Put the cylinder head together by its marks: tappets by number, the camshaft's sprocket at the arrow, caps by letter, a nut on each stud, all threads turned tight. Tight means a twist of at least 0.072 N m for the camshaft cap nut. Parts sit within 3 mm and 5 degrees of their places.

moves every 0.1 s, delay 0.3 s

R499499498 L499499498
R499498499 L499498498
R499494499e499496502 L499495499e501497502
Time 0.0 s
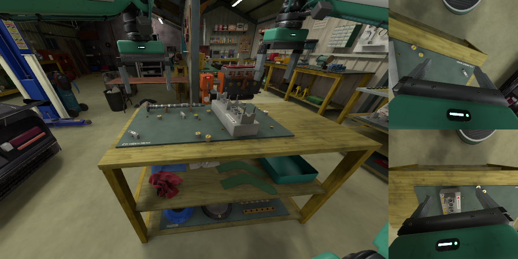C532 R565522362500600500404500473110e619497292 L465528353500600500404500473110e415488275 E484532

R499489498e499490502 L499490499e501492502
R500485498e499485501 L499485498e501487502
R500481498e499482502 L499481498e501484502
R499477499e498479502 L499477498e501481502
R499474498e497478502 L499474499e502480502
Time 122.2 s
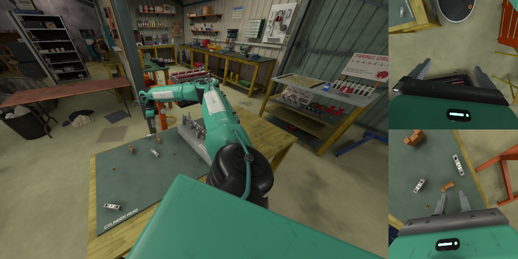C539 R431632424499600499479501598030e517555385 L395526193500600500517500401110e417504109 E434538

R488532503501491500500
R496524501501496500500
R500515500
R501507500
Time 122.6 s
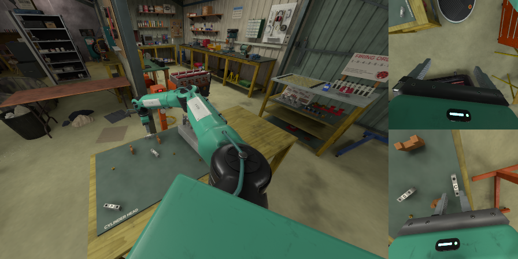C539 R420644427500600499458500591030e498563382 L396526193500600500517500401110e417504109 E434538

R501503500
hold
hold
hold
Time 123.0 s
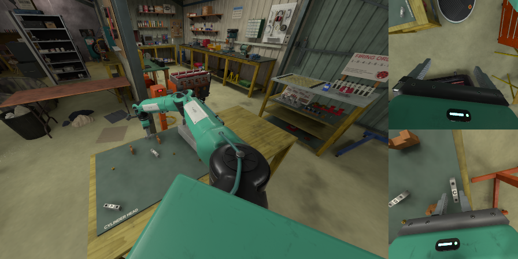C539 R418653428500600500455500589030e494567381 L396525193500600500517500401110e417504109 E434538

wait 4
R501499499
R502499500
hold
R501499499
hold
hold
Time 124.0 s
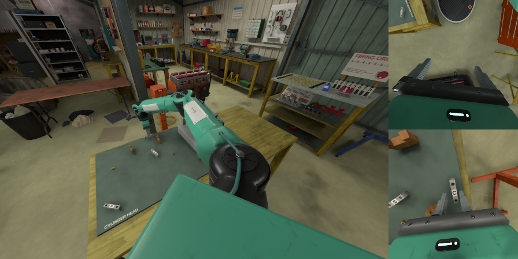C539 R418653428500600500455500589030e494567381 L396526193500600500517500401110e417504109 E434538

R501501500
R501504500
R501508501
R501511501
R501511501
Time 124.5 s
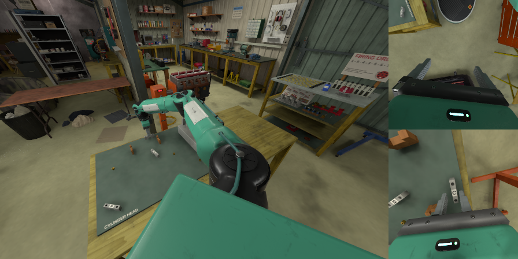C539 R418653428500600500455500589030e493568381 L396526193500600500517500401110e417504109 E434538

R501507500
R501503499
hold
hold
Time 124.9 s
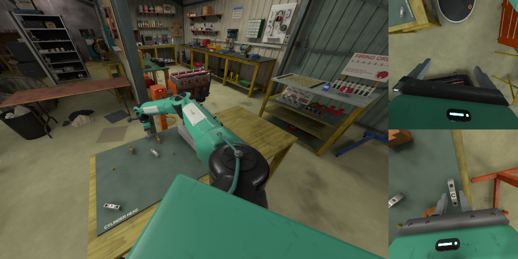C539 R418658429500600500455500589030e492570380 L396526193500600500517500401110e417504109 E434538

R501499499500500500470
hold
hold
hold
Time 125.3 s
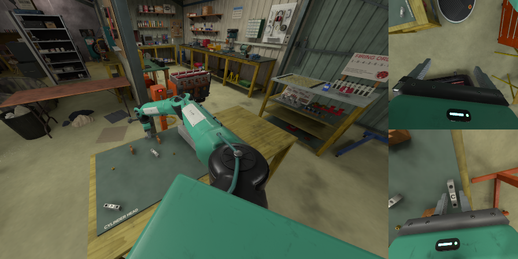C539 R418659429500600500455500589030e491571380 L396525193500600500517500401110e417504109 E434538

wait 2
R501492499
R501483499e500490501
R504469500
R508457501500499500500
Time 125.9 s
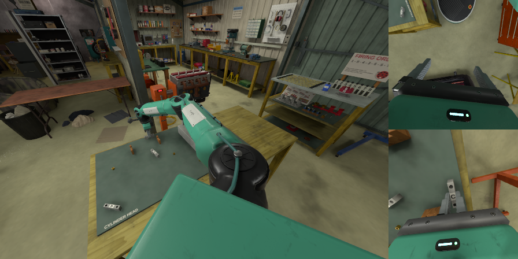C539 R419659429500600500455500589013e491571380 L396526193500600500517500401110e417504109 E434538

R516449504500498500500
R524448507500498500500
R532451510500498500500
R537456510499497500500
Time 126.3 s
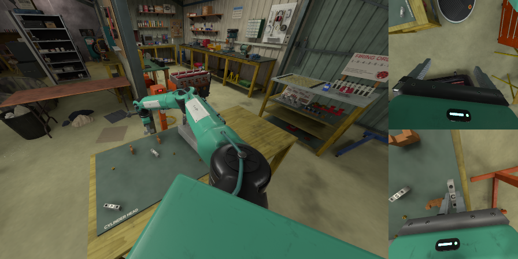C539 R421645430500600500454500589013e496564382 L396525193500600500517500401110e417504109 E434538

R541461512499497500500
R544464513500497500500
R547468514
R549472514500498500500
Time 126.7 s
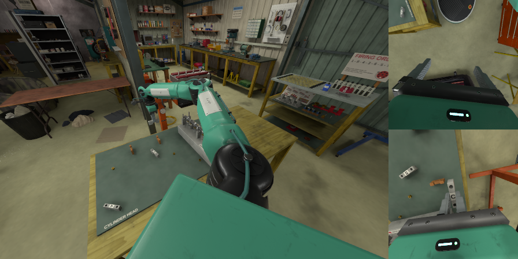C539 R432628433500600500451500587013e510556385 L396525193500600500517500401110e417504109 E434538

R551476515500497500500e535495498
R551479515500497500500
R552483516500498499500
R553488516500497499500
